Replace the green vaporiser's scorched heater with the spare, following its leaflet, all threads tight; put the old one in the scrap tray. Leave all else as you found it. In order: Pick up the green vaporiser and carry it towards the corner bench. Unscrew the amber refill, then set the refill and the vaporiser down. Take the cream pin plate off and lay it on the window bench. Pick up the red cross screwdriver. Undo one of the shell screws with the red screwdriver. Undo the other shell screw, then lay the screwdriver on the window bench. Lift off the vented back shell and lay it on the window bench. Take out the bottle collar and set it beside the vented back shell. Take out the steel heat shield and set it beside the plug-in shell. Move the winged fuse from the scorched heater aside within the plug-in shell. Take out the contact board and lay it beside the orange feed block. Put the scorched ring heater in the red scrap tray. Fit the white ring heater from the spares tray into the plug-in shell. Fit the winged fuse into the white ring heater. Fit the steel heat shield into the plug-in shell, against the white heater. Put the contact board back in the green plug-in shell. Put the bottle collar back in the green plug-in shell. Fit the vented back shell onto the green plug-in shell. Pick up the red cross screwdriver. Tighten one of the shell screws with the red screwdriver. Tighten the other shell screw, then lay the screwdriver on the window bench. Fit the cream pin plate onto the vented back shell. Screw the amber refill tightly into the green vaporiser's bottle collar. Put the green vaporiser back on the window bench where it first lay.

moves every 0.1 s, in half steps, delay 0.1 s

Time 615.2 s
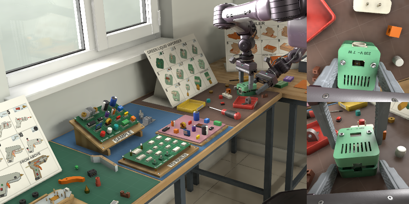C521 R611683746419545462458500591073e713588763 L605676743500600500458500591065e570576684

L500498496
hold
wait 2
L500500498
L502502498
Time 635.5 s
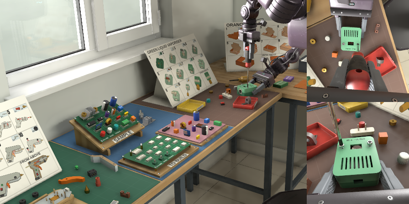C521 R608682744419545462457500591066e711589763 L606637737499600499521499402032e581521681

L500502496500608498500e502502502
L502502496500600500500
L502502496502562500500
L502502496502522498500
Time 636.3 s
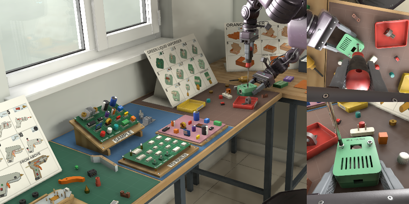C521 R608682744419545462457500590066e711589763 L606637737499600500444499417032e583519680

L502486498500490498500
L502488500500452500500
L498494500502412500500
L498498500502396500500
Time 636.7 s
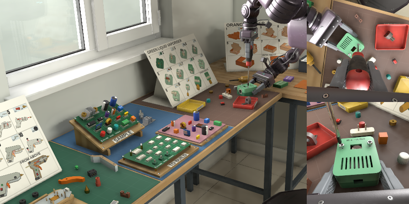C521 R608682744419545462457500590066e711589763 L607635737500600499467499406032e580521680

L498498500500392500500
L500498500500392500500
L500498500502394500500
L498500498502394500500
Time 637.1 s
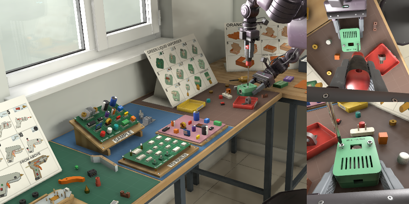C521 R608682744419545462457500590066e711589763 L606635738500600500547500412032e574528680

L496500498500392500500
L498498498500392500500
L498498498500392502500
L496498498500392502500
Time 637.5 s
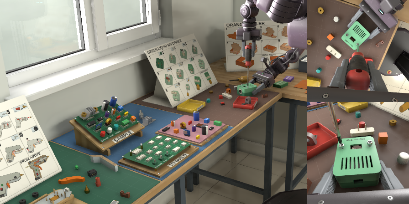C521 R608682744419545462457500590066e711589763 L606635738500600500594500466032e570533680

L498498496500394500500e488526501
L498500496500392500500
L498500496502392500500e494516502
L498498496502392500500e498504500
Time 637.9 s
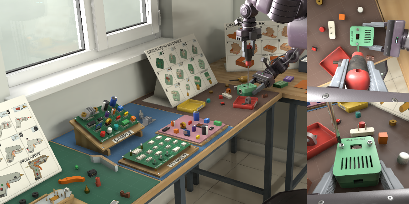C521 R608682744419545462457500590066e711589763 L606635737500600499589501546032e566540680

L498498494500392500500e502496500
L498498494500392500500e502502502
L500498496500394500500e502500502
L500498496500392500500e500506502
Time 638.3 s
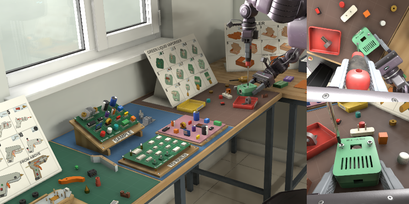C521 R608682744419545462457500590066e711589763 L605635737500600500515500599032e566540680

L500498494500392500500e502502502
L500500494500392500500e502502502
L500498494500392500500e504498502
L502498496500392500500e502502502
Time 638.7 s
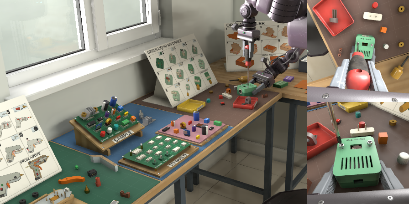C521 R608682744419545462457500590066e711589763 L605635737500600500437500578032e566540680

L502498496500400500500e504498502
L500498496500438500500
hold
L500498498
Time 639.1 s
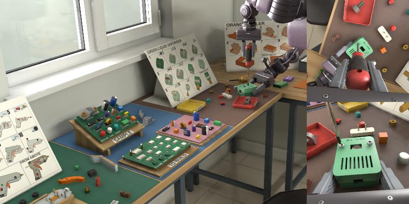C521 R608682744419545462457500590066e711589763 L606635736500600499405500531032e566539680

L500500498502500500500
hold
L500498496500500500500
hold
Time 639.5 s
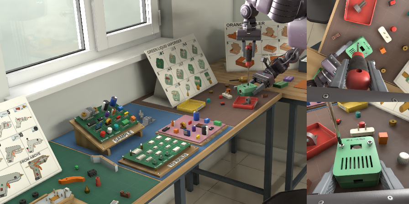C521 R608682744419545462457500590066e711589763 L606635736500600500405500530032e566540680

L500502498
L498506498
L498508498
L500508498500506500500
L498508498500542500500
